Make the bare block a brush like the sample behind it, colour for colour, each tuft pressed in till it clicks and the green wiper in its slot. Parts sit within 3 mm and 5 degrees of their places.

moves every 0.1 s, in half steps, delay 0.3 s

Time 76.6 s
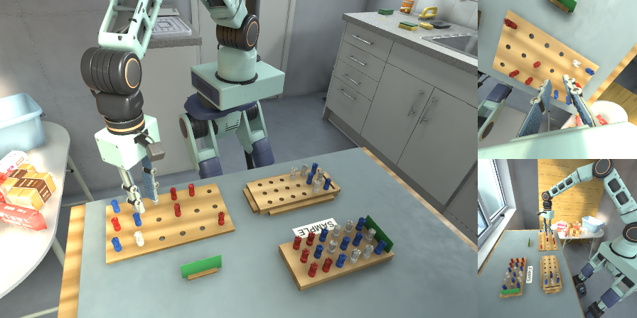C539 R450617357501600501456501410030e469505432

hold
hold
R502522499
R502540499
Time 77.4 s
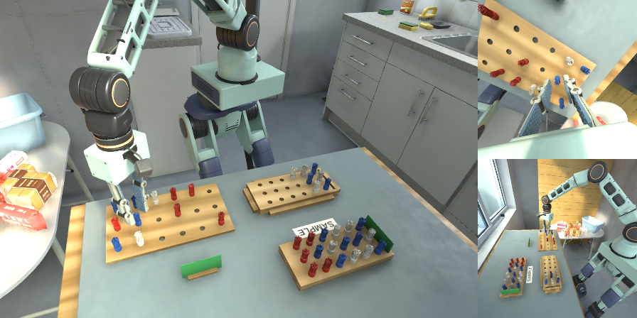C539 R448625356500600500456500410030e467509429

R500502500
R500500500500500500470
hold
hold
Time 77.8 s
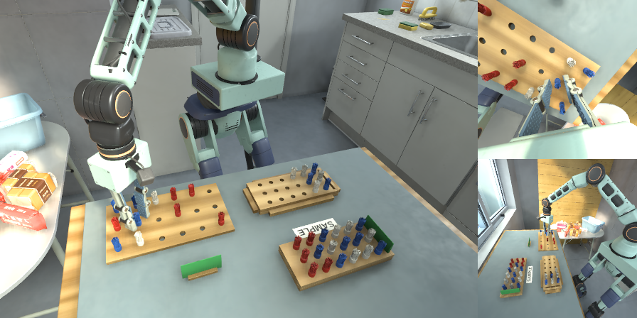C539 R448627357500600500456500410030e467510428

hold
hold
hold
hold
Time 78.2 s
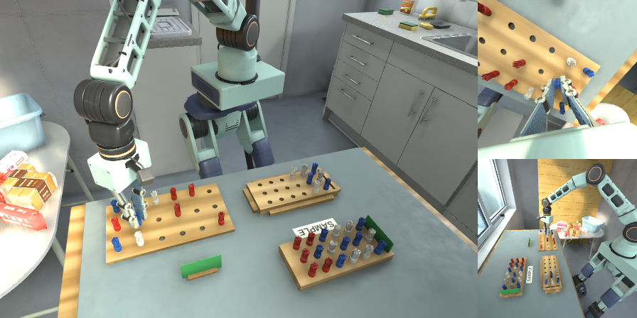C539 R448627357500600500456500410014e467510428

hold
R500472500
R503444500
R517438505
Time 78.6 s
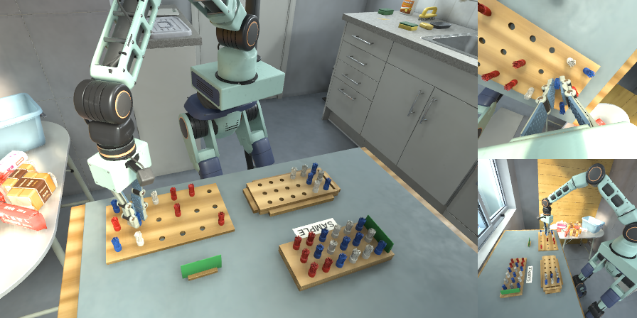C539 R448627356500600500456500410013e467510428

R536452513
R563468522
R586484529
R596494531
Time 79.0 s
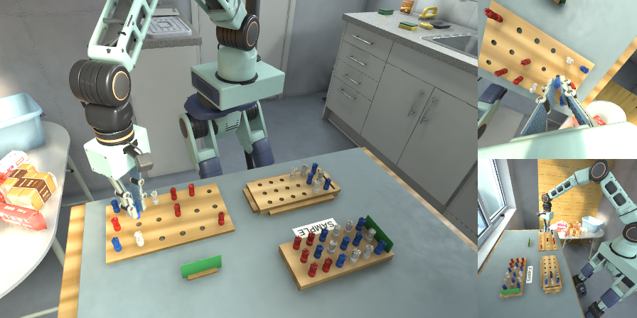C539 R450617357500600500456500410013e471503433

R596498531
R594500532
R594502532
R594500532
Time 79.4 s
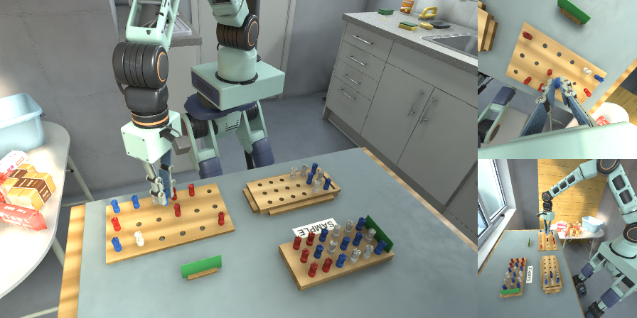C539 R471613364500600500456500410013e480495438

R594500532
R594500532
R596500531
R594500532e531490511
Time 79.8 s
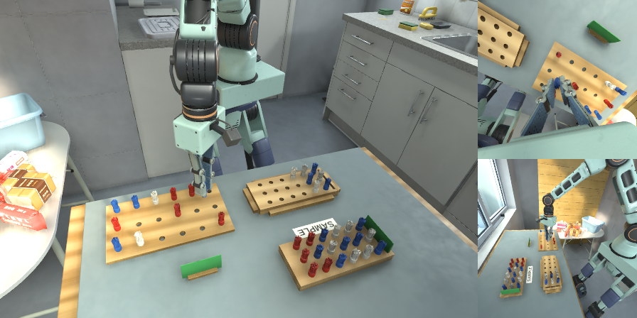C539 R492613371500600500456500410013e489490441

R594500532e530490509
R594500532e533492507
R596500531
R597500533
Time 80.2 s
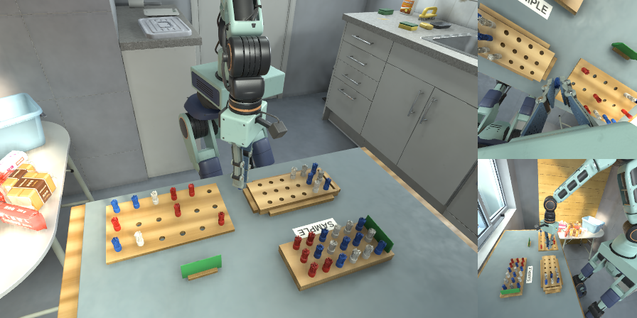C539 R513613378499600500456500410013e497487444

R592500532
R577504526
R562508520
R540514512
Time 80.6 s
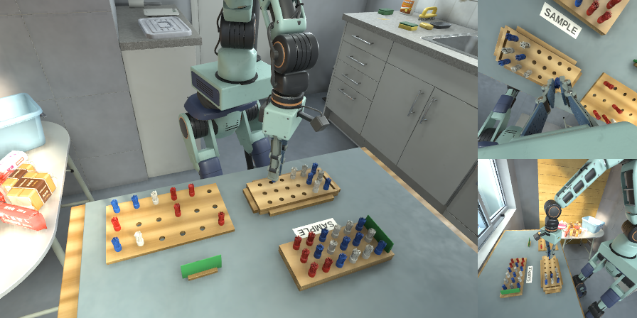C539 R532613384499600500456500410013e506486445

R521520507
R508524504
R503528500
R500530500
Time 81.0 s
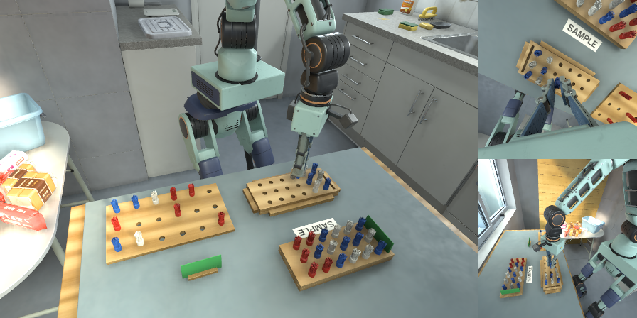C539 R543616388499600500456500410013e510487444

R500528500
R500522500
R500518500
hold
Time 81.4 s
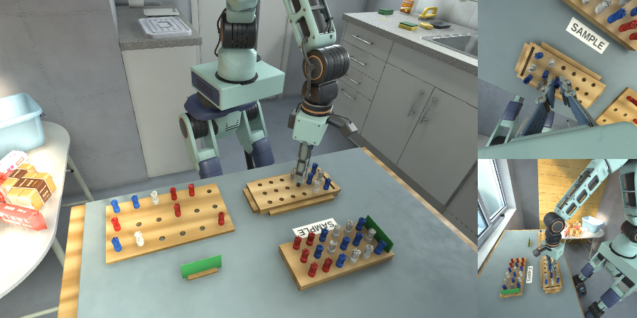C539 R544622388500600500456500410013e511490440

hold
R500518500
R500528500
R500532500
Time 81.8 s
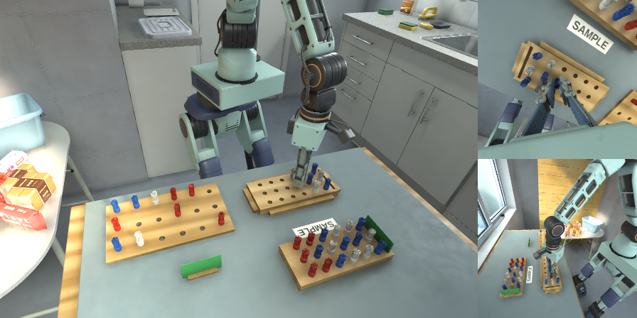C539 R544624388500600500456500410013e512491439

R500532500
R500520500
R500508500
R500506500
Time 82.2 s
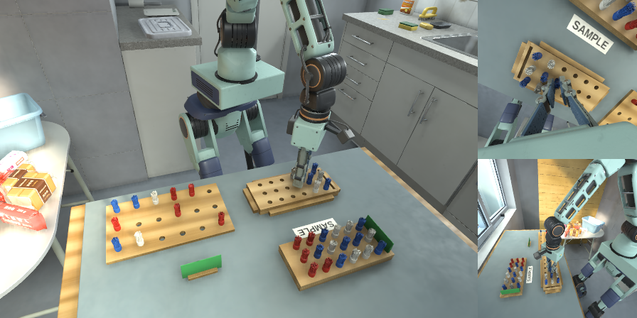C539 R544624388500600500456500410013e512491439

R500504500
hold
hold
R500504500500500500517
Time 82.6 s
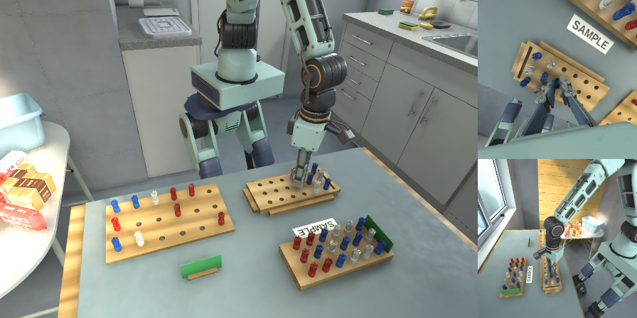C539 R544624388500600500456500410013e512491439

hold
hold
hold
hold
hold
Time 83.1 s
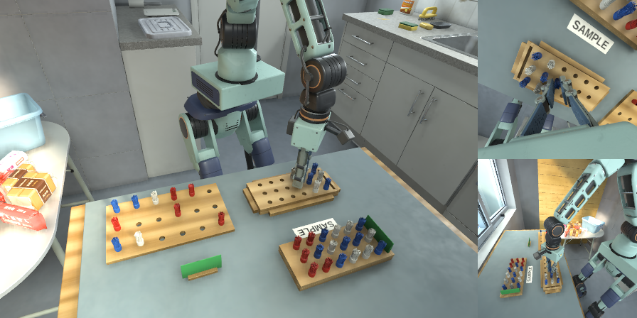C539 R544625388500600500456500410025e512491439

R500486500
R500460500
R490448497
R471456495
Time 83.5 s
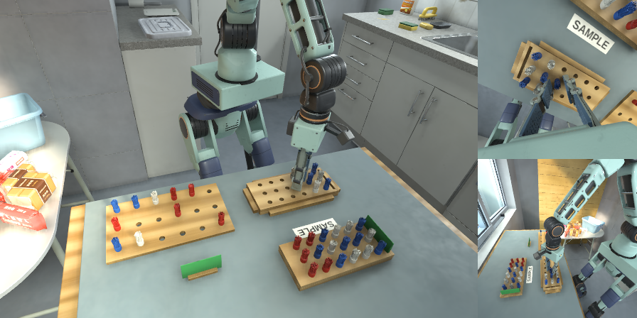C539 R544623388500600500456500410030e512490440

R446472489
R419486485
R404494484
R401498484
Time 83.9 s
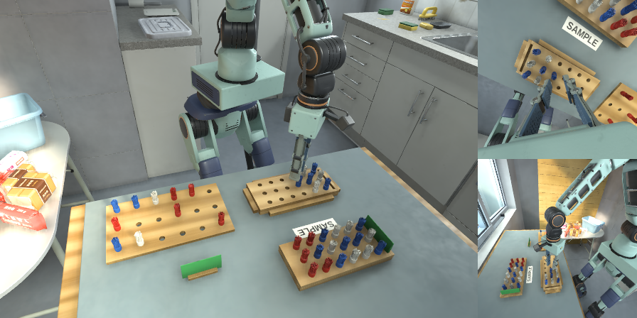C539 R535614386500600500456500410030e508486445

R402500483
R400502482
R400502482
R402500483
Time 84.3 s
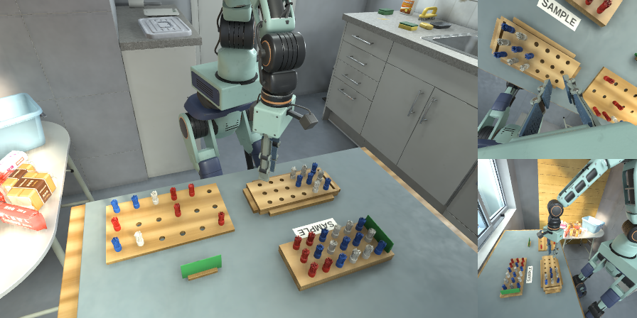C539 R514614383500600500456500410030e499485447

R402500483
R400500482e455512495
R400500482
R400500482
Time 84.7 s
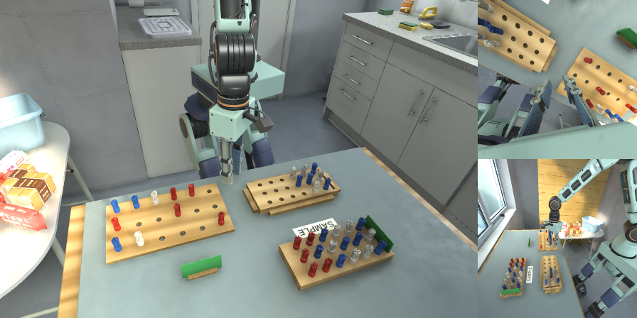C539 R495614380500600500456500410030e491486446

R401500481
R401500481
R411506484
R426516487
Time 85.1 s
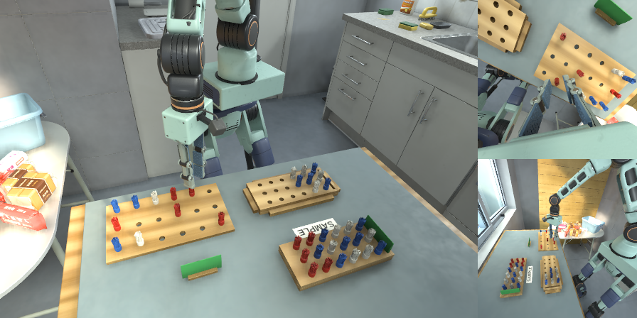C539 R473614376501600500456501410030e481490445

R447522491
R467522493
R485516497
hold
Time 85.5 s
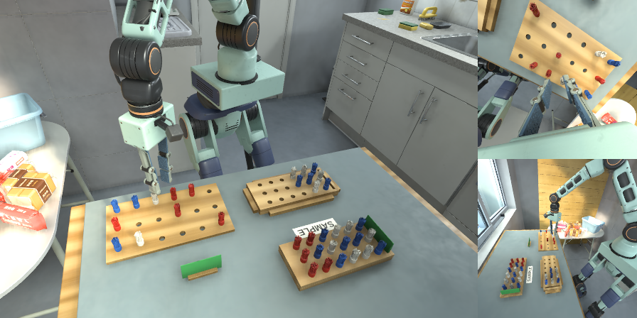C539 R455617373501600500456501410030e473495442

hold
hold
hold
R499520498
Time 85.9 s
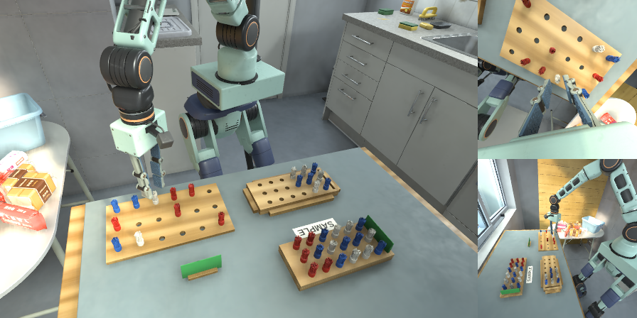C539 R454619373500600500456500410030e472496441

R499540498
R500540500
R503526500
R501514502
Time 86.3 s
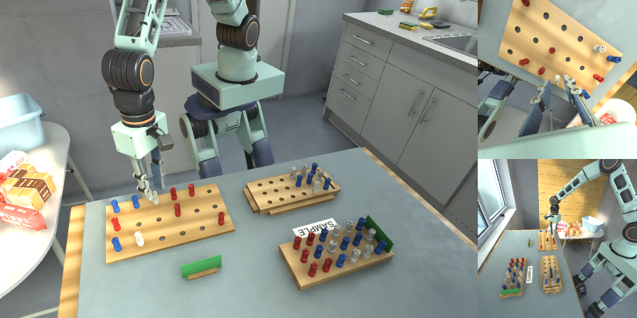C539 R454623373500600500456500410030e471498439

R500508500
hold
hold
R499498498500500500470
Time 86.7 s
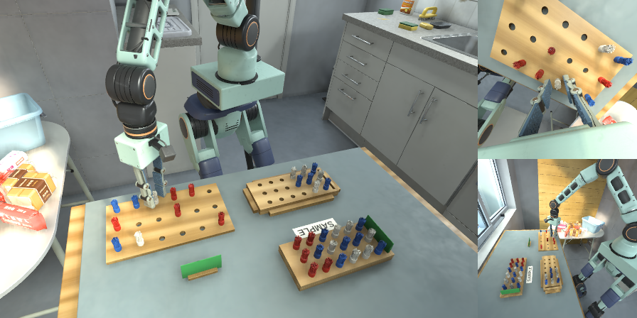C539 R454627373500600500456500410030e471499437

hold
R500500500
hold
hold
hold
